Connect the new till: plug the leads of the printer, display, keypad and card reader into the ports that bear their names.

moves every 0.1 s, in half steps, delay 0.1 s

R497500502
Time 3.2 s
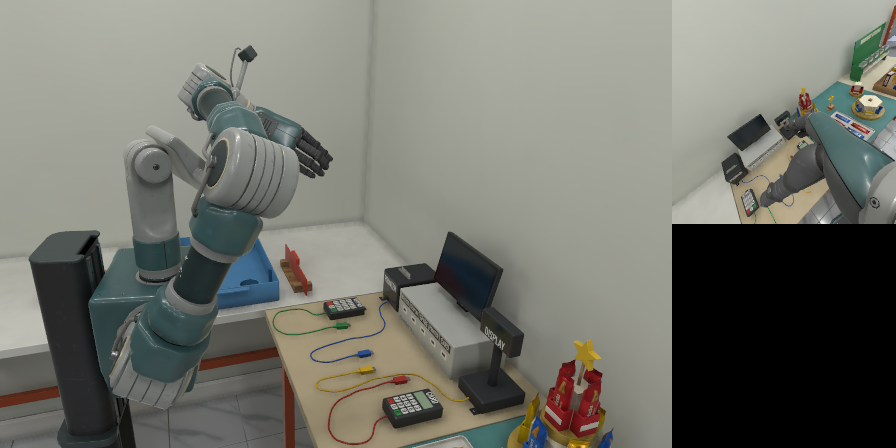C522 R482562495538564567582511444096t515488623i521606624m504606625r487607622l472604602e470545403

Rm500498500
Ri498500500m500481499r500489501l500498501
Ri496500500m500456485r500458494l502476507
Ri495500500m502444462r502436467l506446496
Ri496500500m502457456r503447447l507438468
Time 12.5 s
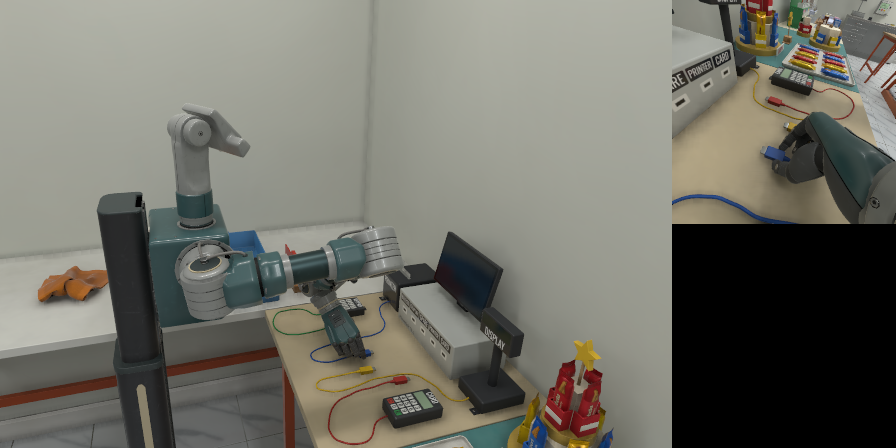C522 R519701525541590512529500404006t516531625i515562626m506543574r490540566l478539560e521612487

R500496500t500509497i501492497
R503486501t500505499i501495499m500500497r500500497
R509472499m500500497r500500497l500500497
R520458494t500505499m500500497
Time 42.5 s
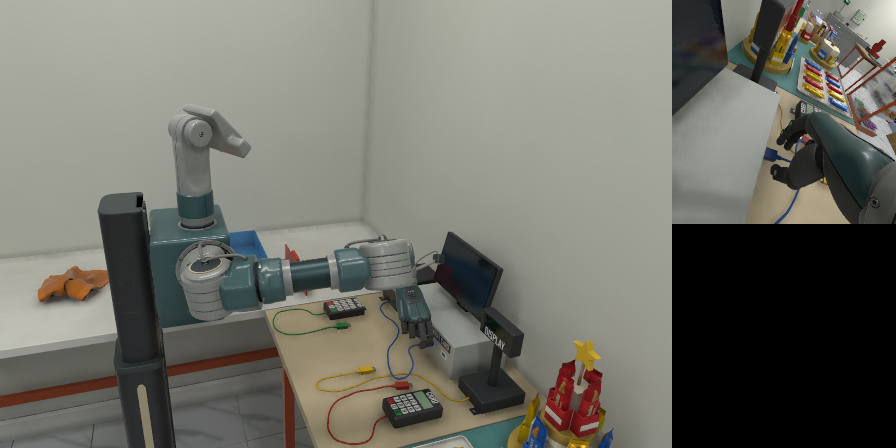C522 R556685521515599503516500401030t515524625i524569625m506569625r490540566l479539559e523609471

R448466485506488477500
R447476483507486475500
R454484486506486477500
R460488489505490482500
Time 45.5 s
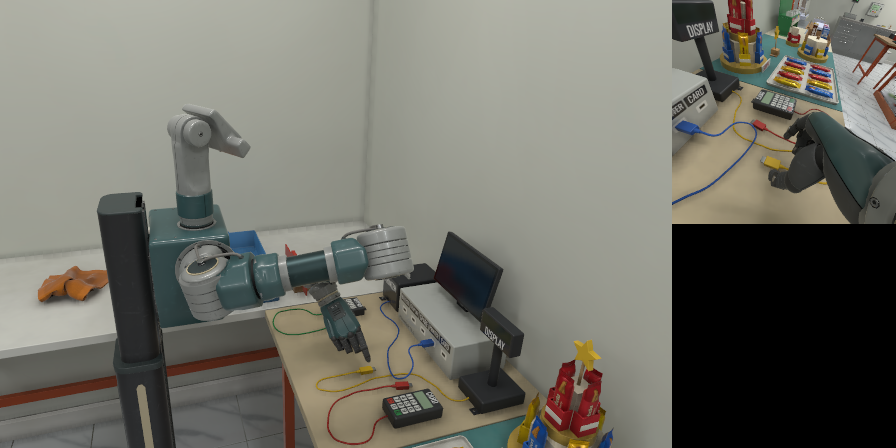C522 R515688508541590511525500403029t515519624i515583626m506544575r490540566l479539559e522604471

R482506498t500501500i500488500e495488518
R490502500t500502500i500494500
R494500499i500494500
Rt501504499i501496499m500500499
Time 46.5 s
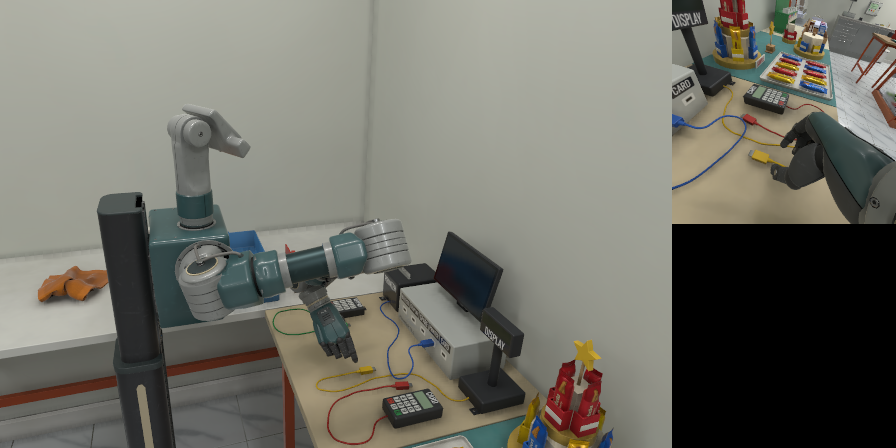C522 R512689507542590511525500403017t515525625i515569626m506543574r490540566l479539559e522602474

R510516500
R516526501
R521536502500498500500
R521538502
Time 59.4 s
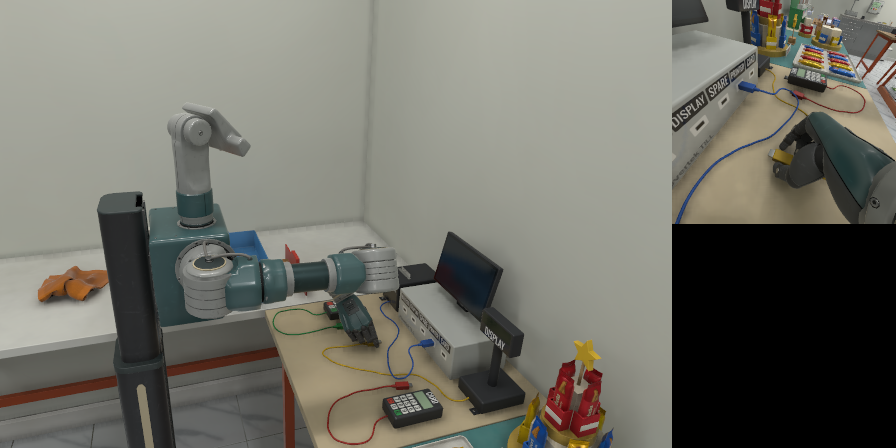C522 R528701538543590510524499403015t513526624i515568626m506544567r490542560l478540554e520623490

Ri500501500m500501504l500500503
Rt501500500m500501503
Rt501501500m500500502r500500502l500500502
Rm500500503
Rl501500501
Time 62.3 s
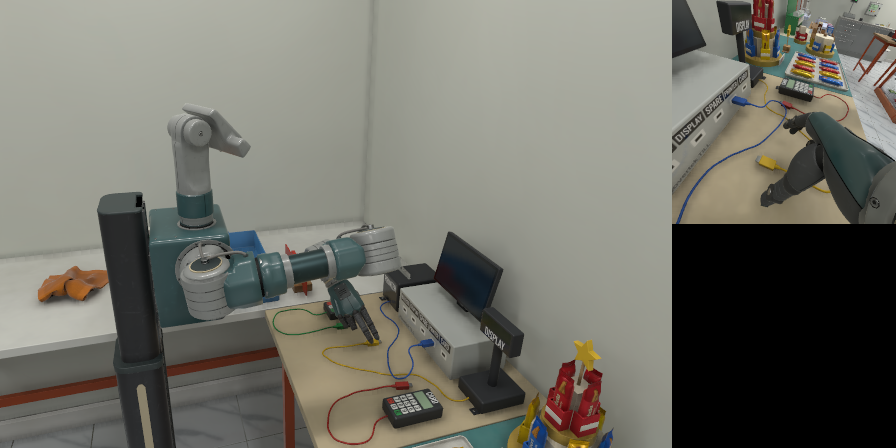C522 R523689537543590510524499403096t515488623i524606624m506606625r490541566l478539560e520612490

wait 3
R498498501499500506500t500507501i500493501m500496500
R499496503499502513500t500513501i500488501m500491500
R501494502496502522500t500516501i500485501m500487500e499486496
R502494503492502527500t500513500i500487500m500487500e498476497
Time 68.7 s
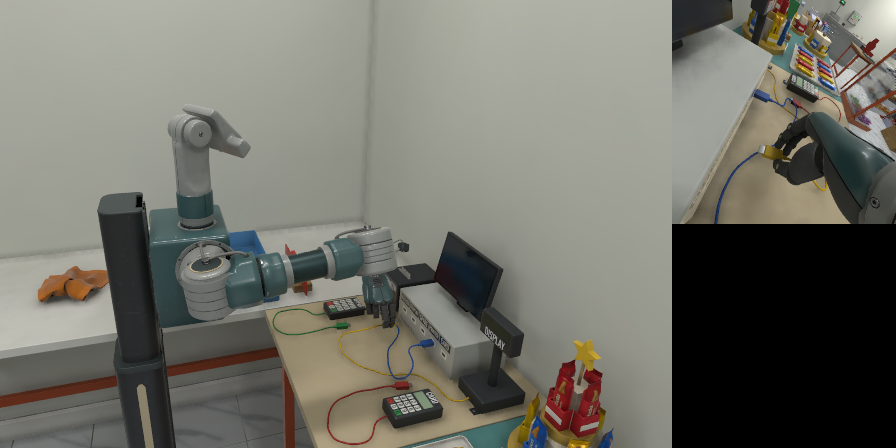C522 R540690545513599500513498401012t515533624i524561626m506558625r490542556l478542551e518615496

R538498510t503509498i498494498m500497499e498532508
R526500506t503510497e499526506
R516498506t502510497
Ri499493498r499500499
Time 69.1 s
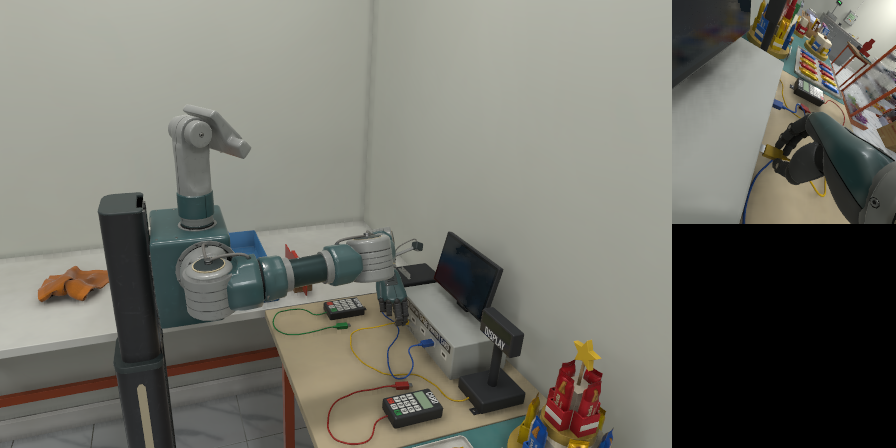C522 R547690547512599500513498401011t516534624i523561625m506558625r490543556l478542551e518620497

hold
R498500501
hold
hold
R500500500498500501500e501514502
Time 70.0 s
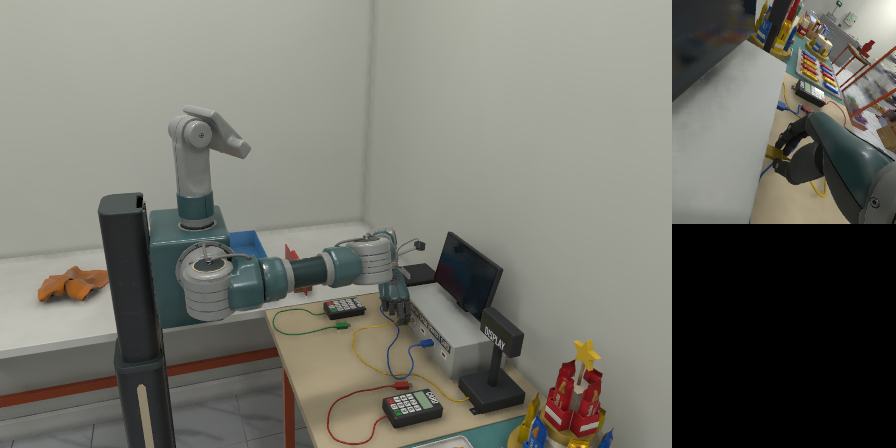C522 R548690548512599499513497401011t515534624i524561626m506558625r489543556l478542551e518622498

R506500501
Re499528498
R506498501e501528494
hold
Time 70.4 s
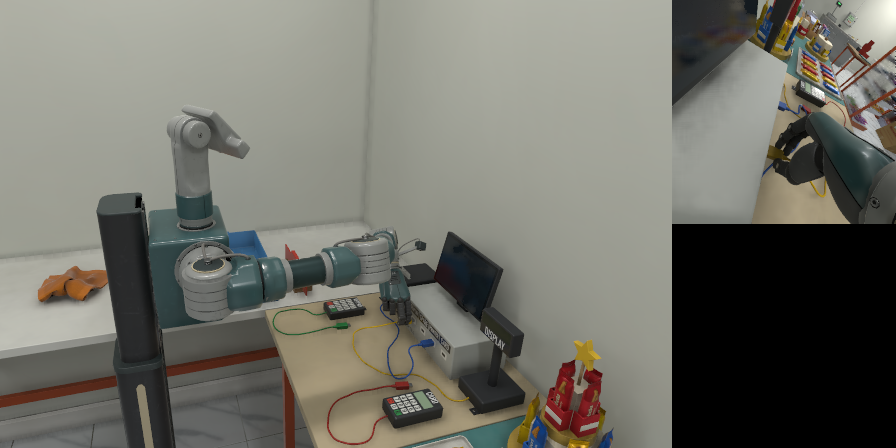C522 R548690548511599499513497401011t515534624i524561626m506558625r489543556l478542551e517624498

hold
hold
Rt502512496i499491496m500496498
R506500501t503517494i498488496m500494497
R507500503m500493497
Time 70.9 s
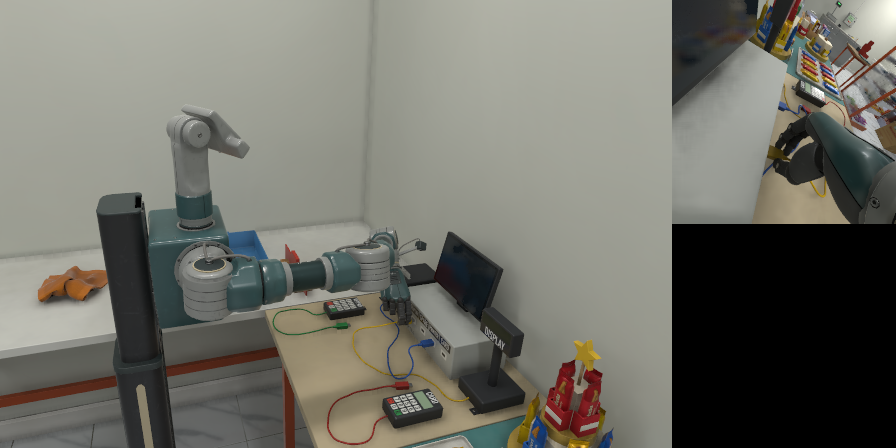C522 R548690548511599499513497401011t515534624i524561625m506558625r489543556l478542551e518625497

R508498504t503518494i498488496
R511498505i498487496
R512498504
hold
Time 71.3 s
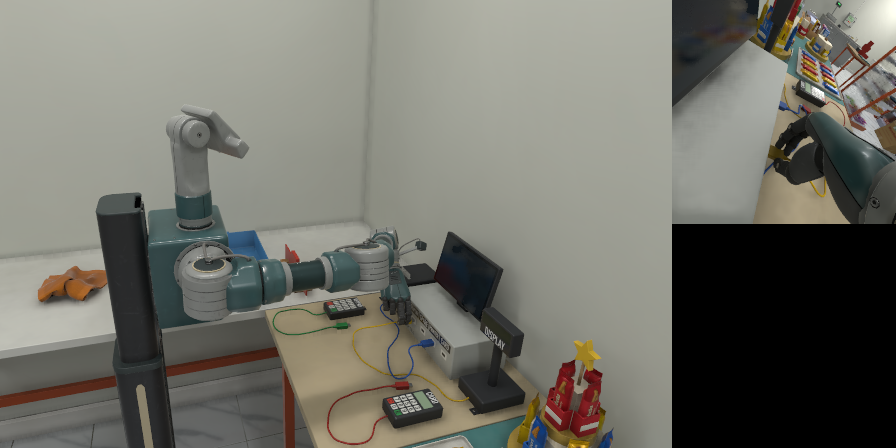C522 R548690548511599499513497401010t515535624i523562626m505558625r489543556l478542551e517626498

Ri499489497m500491496
hold
hold
R513498505
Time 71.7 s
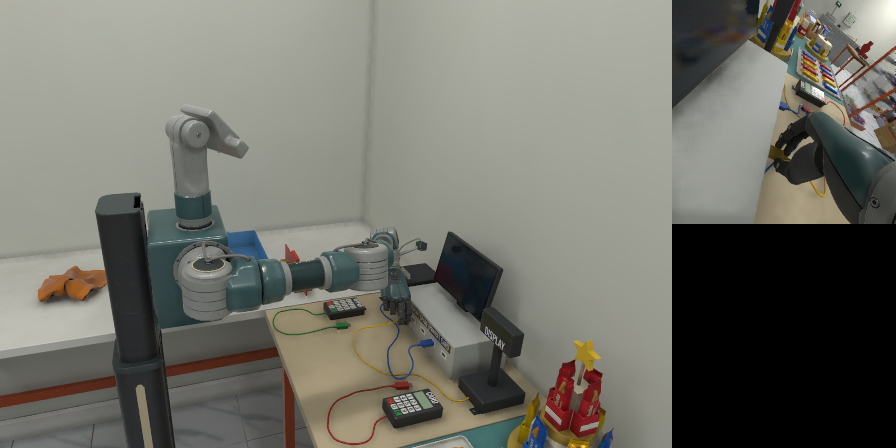C522 R548690548511599499513497401010t514535624i524562626m505558625r489543556l478542551e517626498

R517498507
R520498508
R525498507
R526498506
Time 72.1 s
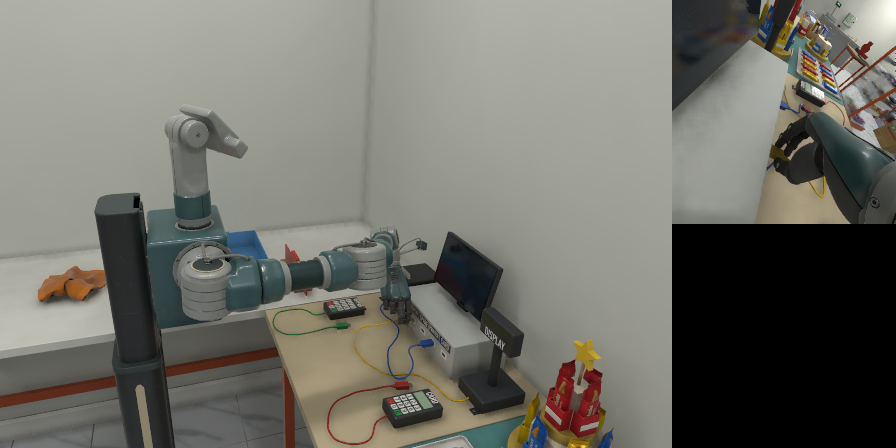C522 R548690549510599498513497401010t515535624i524563626m504557625r489543556l478542551e516626500

R528498505
R529498504
hold
hold
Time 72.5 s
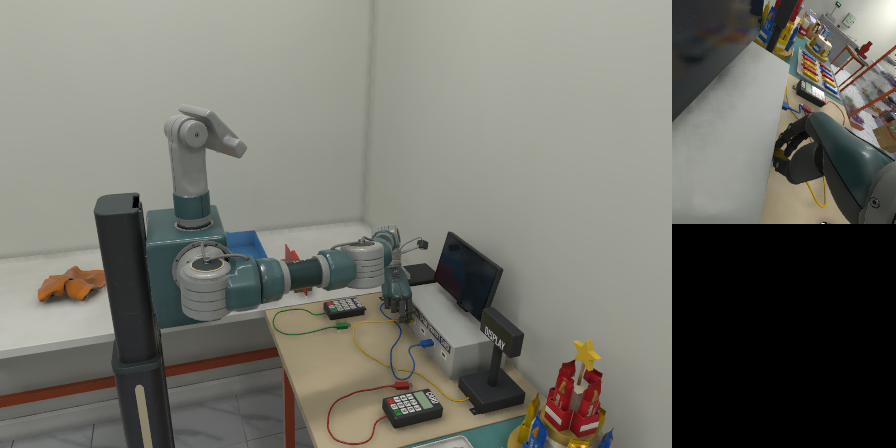C522 R550690550510599498512497401010t514536624i524563626m504558625r489543556l478542551e516626501

Rt503517494i498487496m501489496
hold
R511498505
R506500501t504513495i498489496m501490496
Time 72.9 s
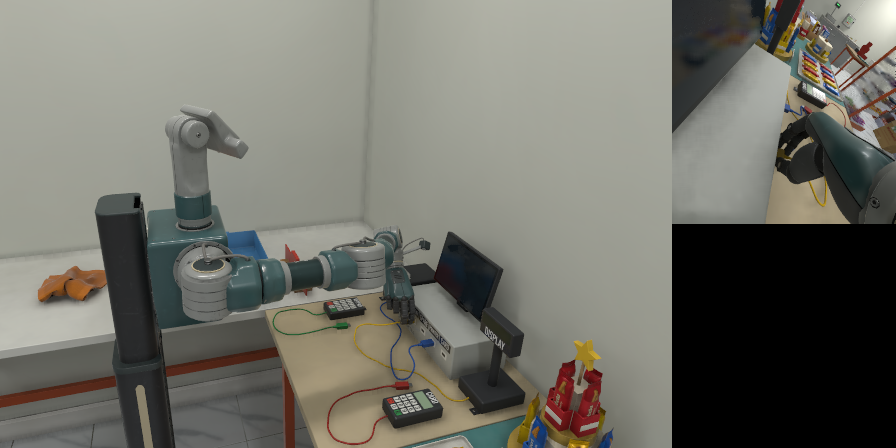C522 R550690549510599498513497401010t512537623i524562626m504559625r489543556l478542551e516626500

R498500497t504512496
R494500495t503511497i498490497m501492497
R489500495t503511497i498492498
Rt503511497
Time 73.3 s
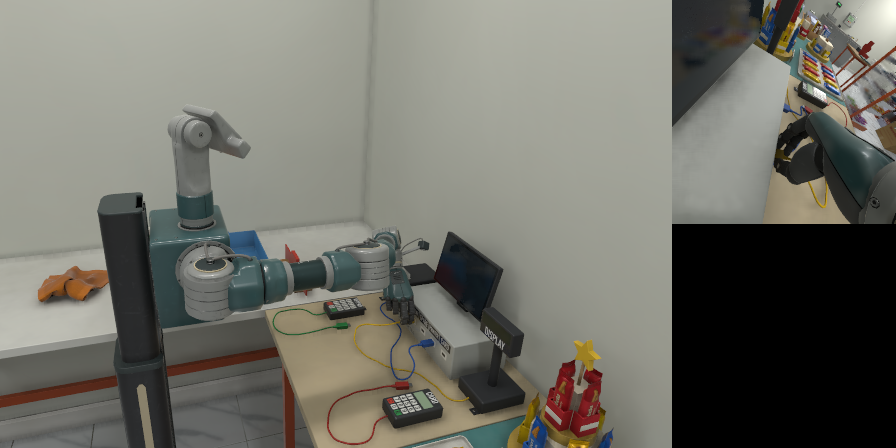C522 R550690548512599499513497401010t514534624i524561626m506558625r489543556l478542551e518625498

Rm500494498
hold
Rt501511497
R497498499
hold
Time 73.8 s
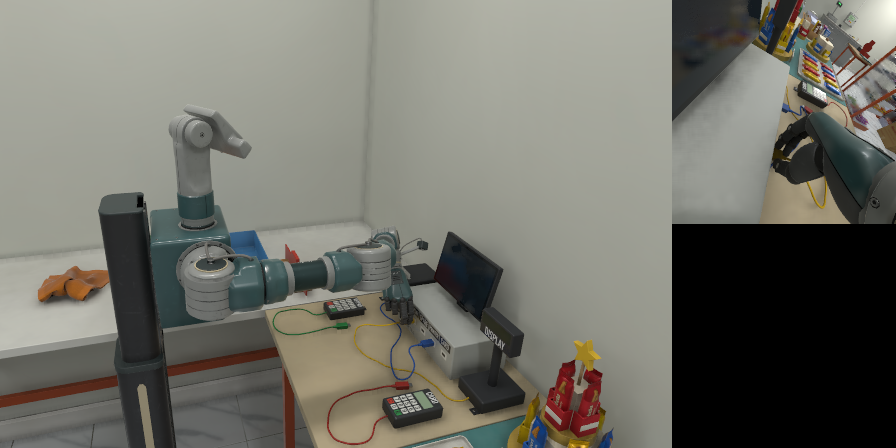C522 R550690548512599499513498401011t515533625i524560626m506557625r489543556l478542551e518625497

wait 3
R494500499t501509497i499496498m500498498r500500501l500500501
R493500497t501500499i500502499m500505500r501497503l501499504
Rt500493499i500507499m500511500r501498506l501498507
Rt500492500i500508500m500512501r500498509l501498504
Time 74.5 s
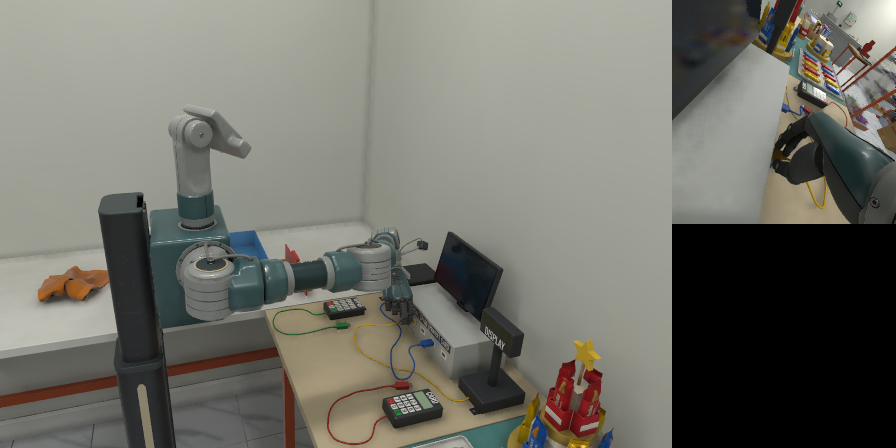C522 R549690548512599499513498401013t516532624i524562625m506558624r490541558l478541553e518625497

Rt499492500i500507500
Rt500496500i500503500l500500502
Rt500499500l500500502
hold
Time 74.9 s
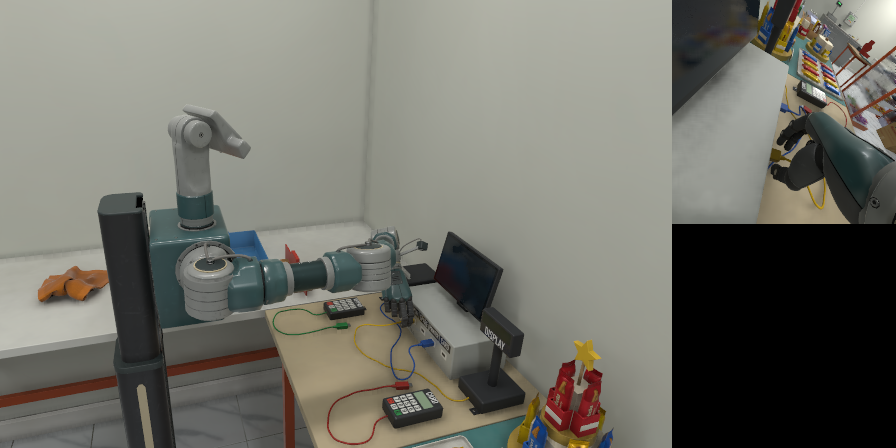C522 R549690548512599499513498401030t515524624i524569625m506569625r490540566l478540557e518625497

Rl500500502
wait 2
R496498501
R493486500
R487472499
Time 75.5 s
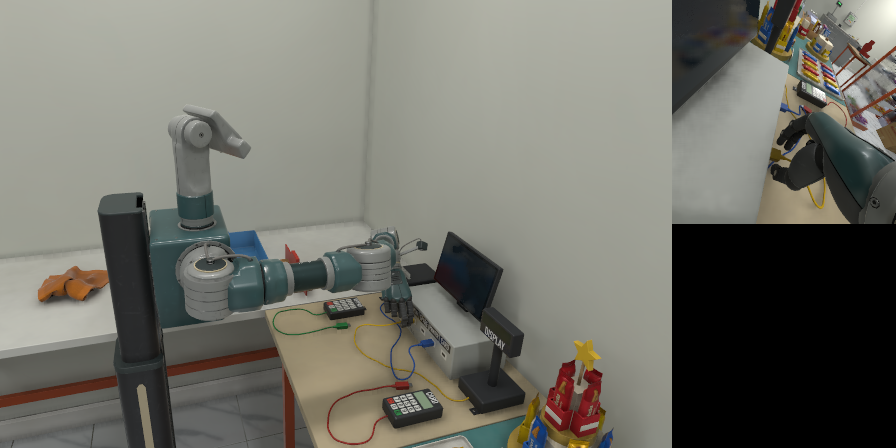C522 R549689548512599499513498401030t515525624i524569625m506569625r490540566l478540560e518625497

R466462504
R441458509
R421470516
R409488520502498499500e493472517
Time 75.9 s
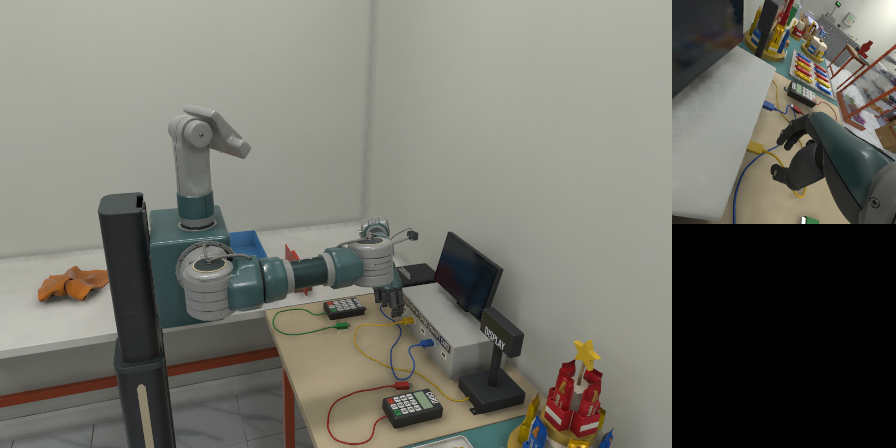C522 R538681550512599499513498401030t515525624i524569625m506569625r490540566l478540560e518620496

R403498521502496499500e490480521
R401502522502496499500e487488526
R404508523502496499500e484500530
R409512520502496499500e486512529
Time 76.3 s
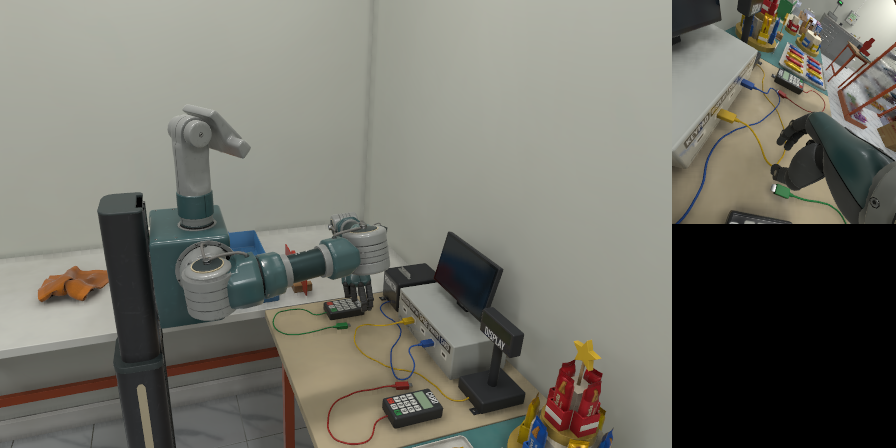C522 R517682554514599501516499401030t515525624i524569625m506569625r490540566l478540560e515617502

R422516518
R437524515502498499500
R457522508
R473514504
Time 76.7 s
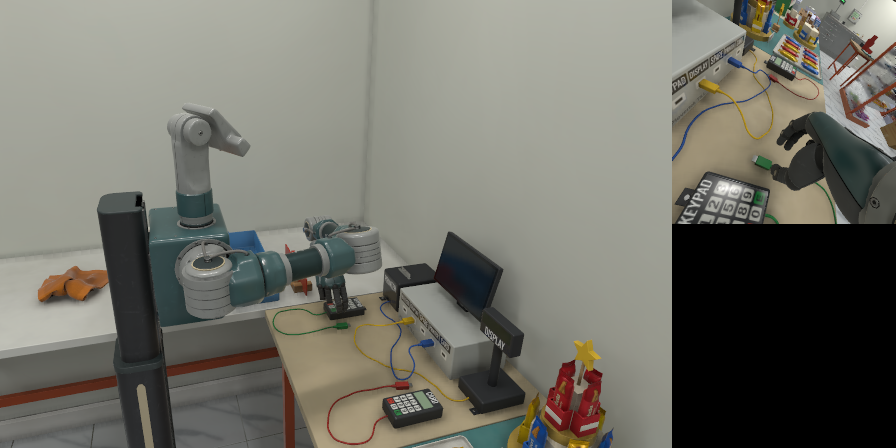C522 R503686558515599502518500402030t515525624i524569625m506569625r490540566l478540560e513620507

R487508502
hold
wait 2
R497500499
hold
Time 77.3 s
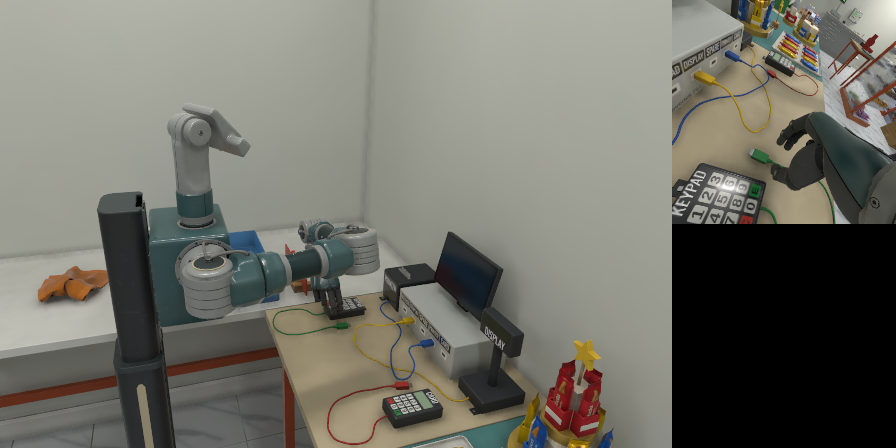C522 R502687558515599502518500402030t515525624i524569625m506569625r490540566l478540560e512621508

hold
R502512499500498500500
R505526497500496500500e502532496
R508538497500496500500e503540493
R508542497501496497500e502544492
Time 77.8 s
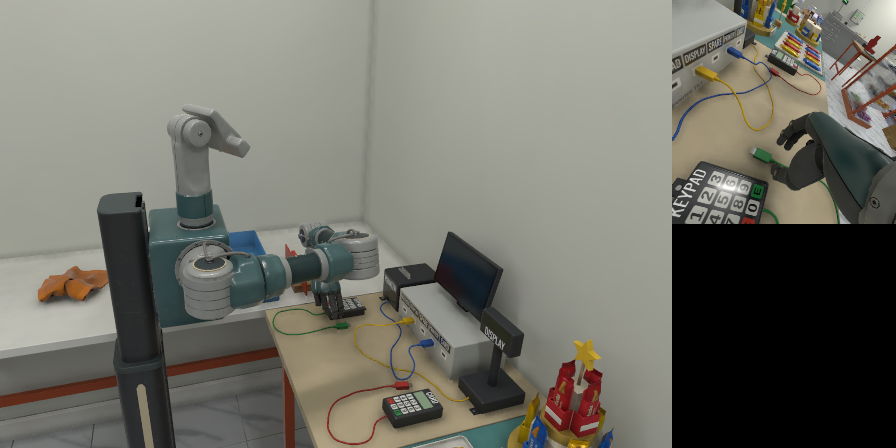C522 R503692558515599503520500402030t515525624i524569625m506569625r490540566l478540560e512626507

R508540497501496497500e500544493
R503534498e498534497
R502524499e498524497
R500514500e497520499
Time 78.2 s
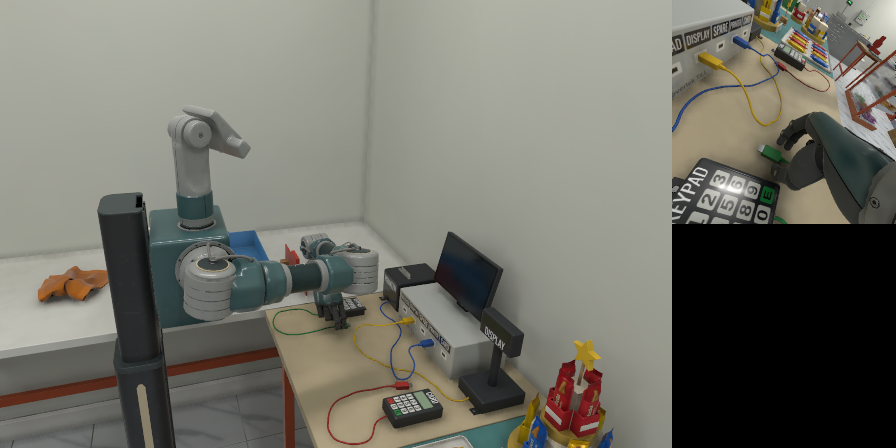C522 R504700558516599503522500402030t515525624i524569625m506569625r490540566l478540560e512634506

R500508500
hold
R497500499
hold
hold
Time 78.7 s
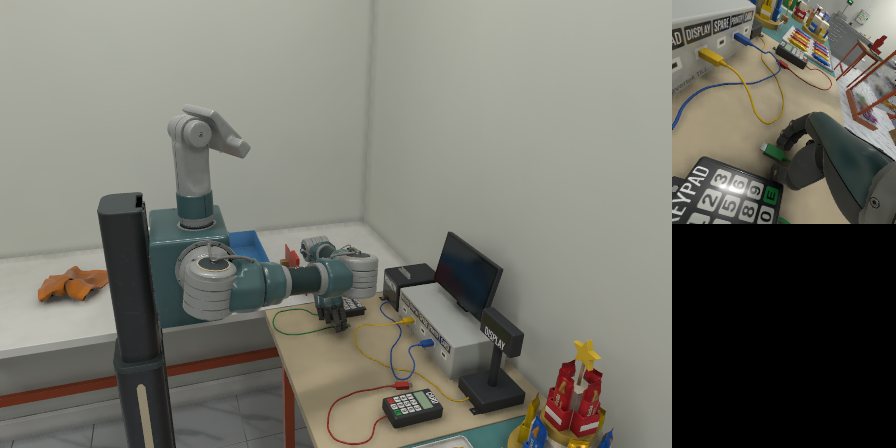C522 R505701558516599503521500402029t515525624i524569625m506569625r490540566l478540560e512635506

R497500499500504500500t500502500i500498500m500497500
R497500499500508500500t500504500i500496500m500495500
R497500499500506500500m500495500
Rt500504500i500496500m500495500
Rt500503500i500496500m500495500
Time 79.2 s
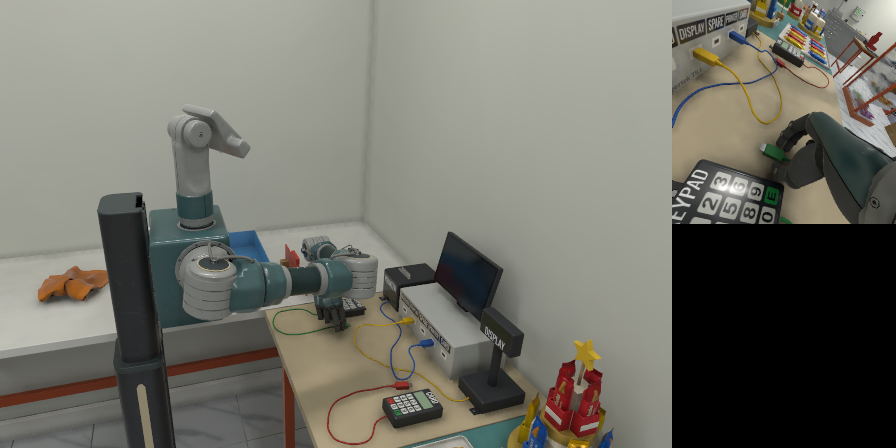C522 R504701557516599503518500402022t515528624i524565625m506564625r490540566l478540560e512636506

Rt500503500i500496500m500495500
Rt500503500i500496500m500495500
Rt500504500i500496500m500495500
Rt499500500i500499500m500499500
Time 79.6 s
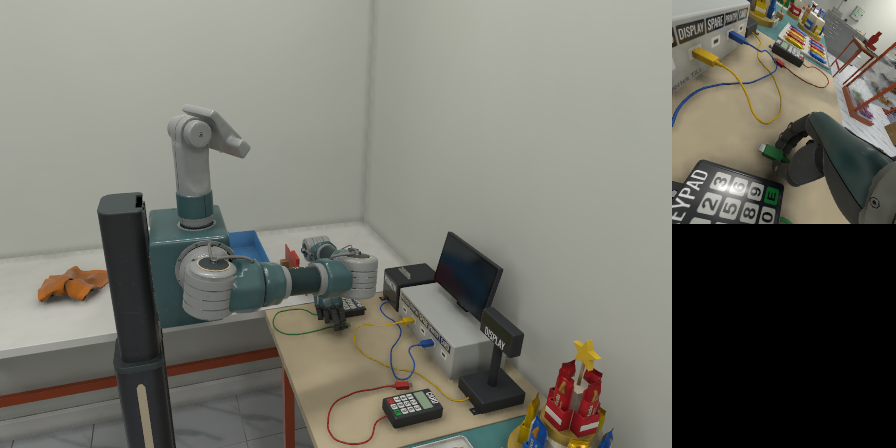C522 R504701557516599503518500402015t515531624i524561625m506559625r490540566l478540560e512636506

Rt500504499i499499499m500499499
R500500500t501509497i499497498m500498498r500500497l501500498
Rt501510497i499496498m500497498
Rt501506498i500496499m500498499l501501497
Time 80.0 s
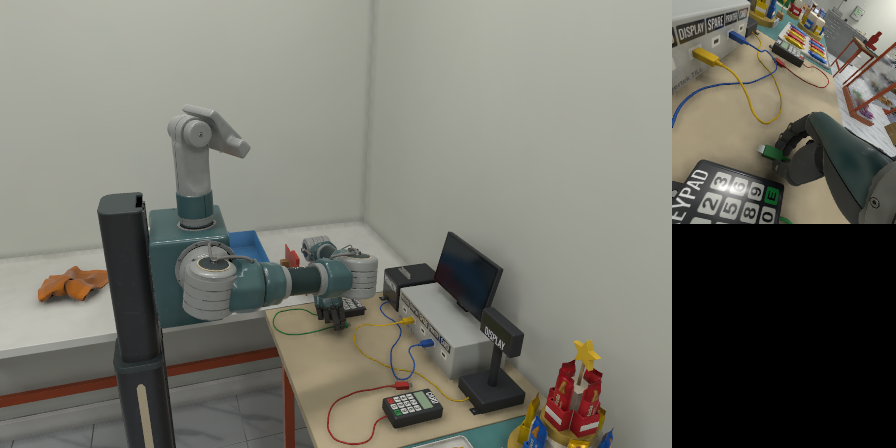C522 R505701558516599503518500402012t515533624i523561625m506558625r490540565l478540559e512636506

R497496499i499495499m500497499r500500497
R502486499t500506498l501500498e503484501
R507472500r500500497l500500498e507470495
R519456496t501507498r500500497l500500498e510458493
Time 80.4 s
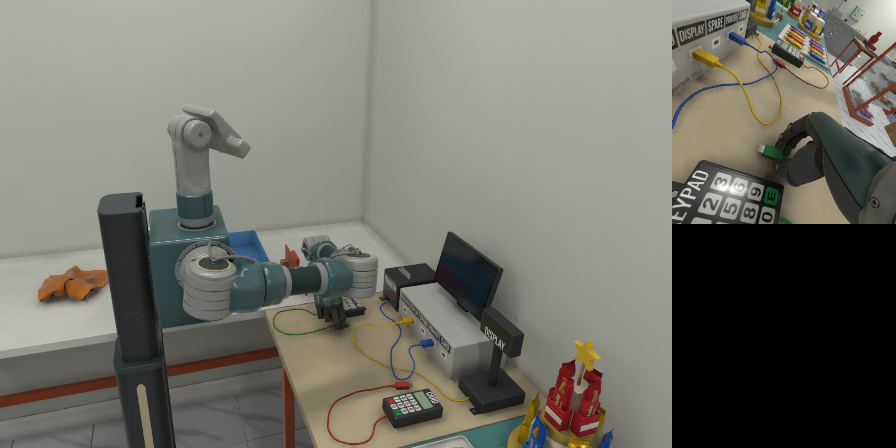C522 R505699557516599503518500402012t515532624i523561625m506557625r490540562l479540556e512632506

R533446492500498500500l500500498e515452483
R554460487t501508498r500501497l500501498e516460477
R571480483500498500500l500501498e517476469
R571494490500496500500l500501498e511496478
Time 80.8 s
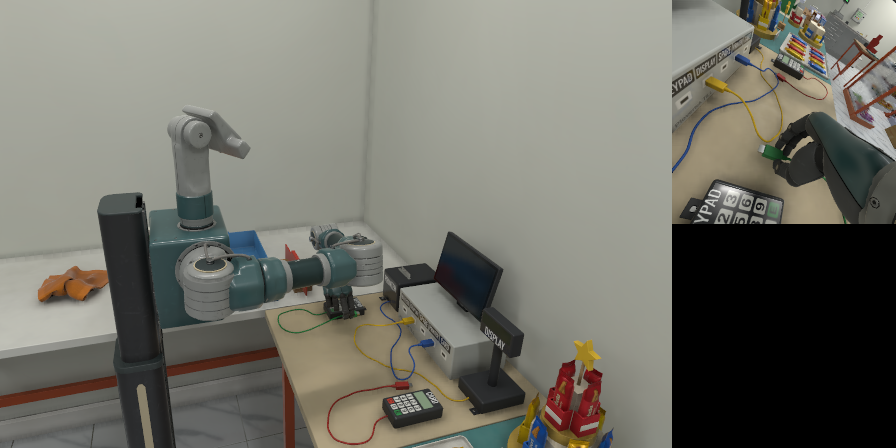C522 R515690555516599503519500402012t515533624i523561625m507557625r490540558l478541553e516624502

R559500501i500495499r500501499l500501498e505516489
R539502507t501509498m499497499r500501499e499518498
R521504505i499494498
R509500503t501510498i499493498m500496499r500501499
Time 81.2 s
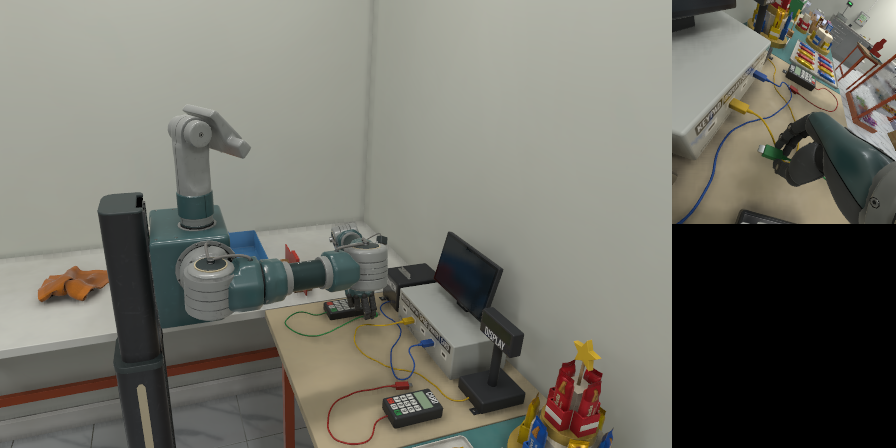C522 R526690555515599503520500402011t515533624i524561626m506558625r490541557l478542551e516626500

Rm500495498r500501499
R498500501t502510497
R498500501t501511497m500494498r500501499
hold
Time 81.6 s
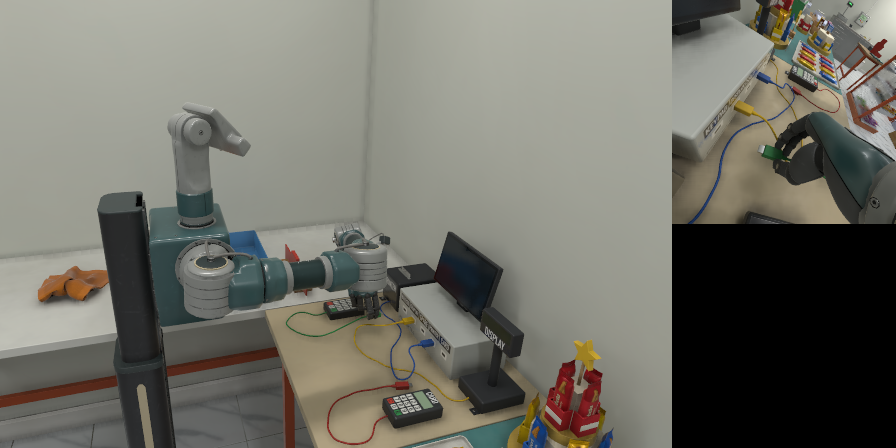C522 R527690556515599503520500402011t515533624i524561625m506557625r490542556l478542551e516627500

hold
hold
R512498504500502500500
R527496508498504501500
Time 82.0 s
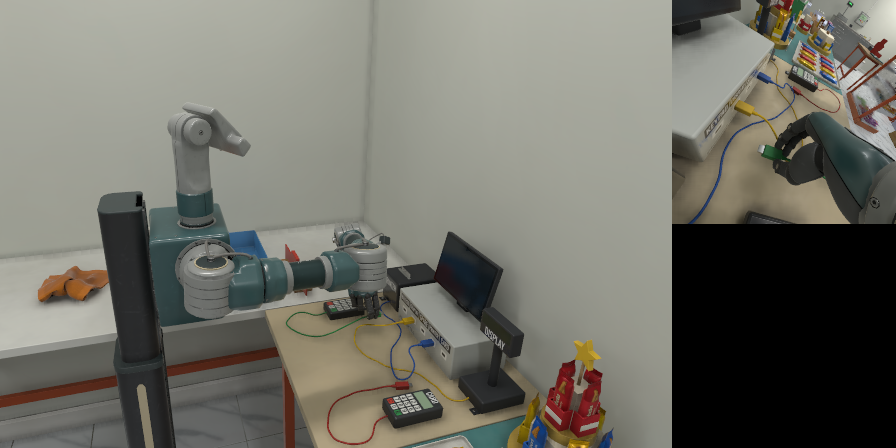C522 R527690556515599503520500402011t515533624i524560625m507557625r490543556l478542551e516627501

R541496513497506502500
R547496516498506504500
R545496515499504503500
R537496511
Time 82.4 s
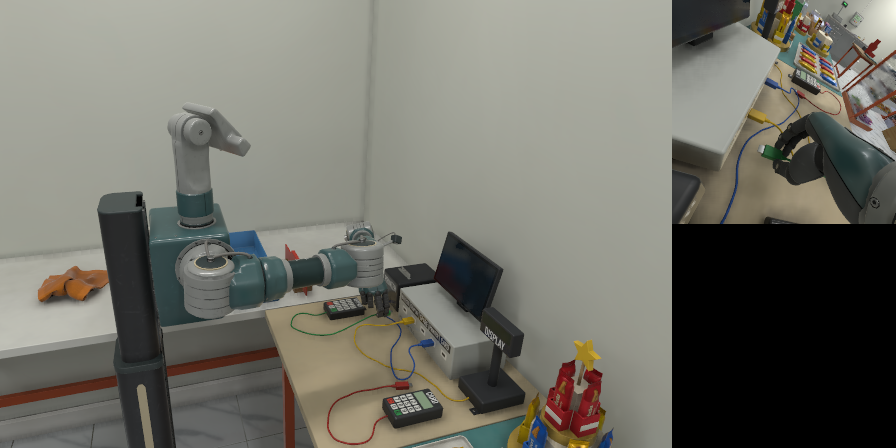C522 R537690559513599501516499401011t515533624i524560625m507557625r490543556l478542551e514626505

R525496507
R516498506
hold
hold
